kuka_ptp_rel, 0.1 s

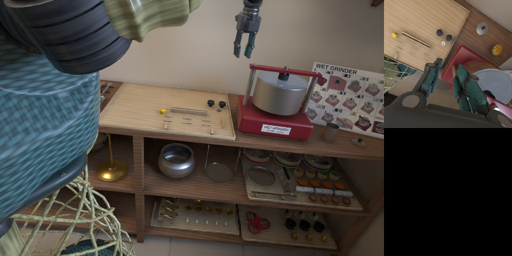R joints 116 25 53 85 117 69 0, 848 -105 318, 0 -1 -100, 73 -68 0, 36. Torso joints 787. Base. Camera -118 -574 581, 69 49 -54, 63 -77 10

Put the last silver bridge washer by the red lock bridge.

PTP_REL {A1 -1.12, A2 -0.88, A3 -0.76, A4 -0.19, A5 -0.34, A6 -1.60, A7 3.91}
